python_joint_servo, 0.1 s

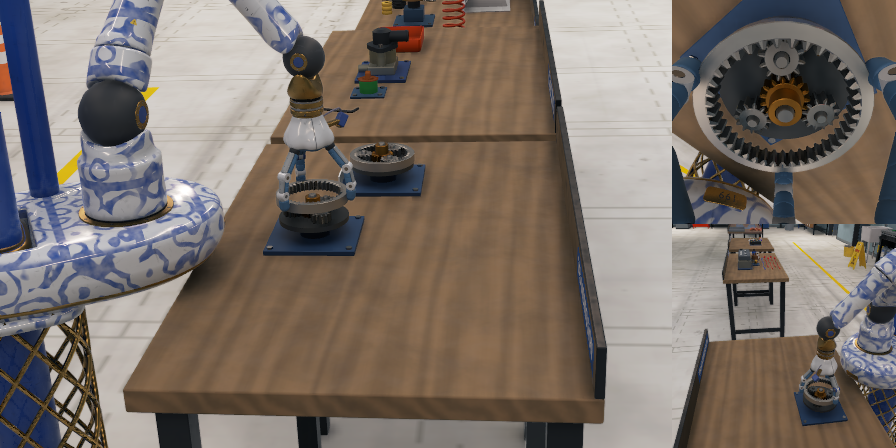R joints -54 33 -55 129 44 40 59, 404 40 91, -1 -1 -100, -3 -100 1, 126, tips 0 -71 147, 61 35 147, -61 35 147. Torso joints 595. Base. Camera -162 -1794 821, 29 88 -38, 94 -34 -6
arm.servo_j([-0.943, 0.581, -0.963, 2.253, 0.769, 0.695, 1.023])
arm.gripper.move(0.126)
arm.move_thumb(0.000, -0.071, 0.147)
arm.move_index(0.061, 0.035, 0.147)
arm.move_middle(-0.061, 0.035, 0.147)
torso.move(0.595)
base.move(0.000, 0.000, 0.000)

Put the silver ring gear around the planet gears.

arm.servo_j([-0.937, 0.581, -0.959, 2.252, 0.768, 0.693, 1.013])
arm.gripper.move(0.111)
arm.move_thumb(0.000, -0.041, 0.149)
arm.move_index(0.021, 0.011, 0.145)
arm.move_middle(-0.021, 0.011, 0.145)
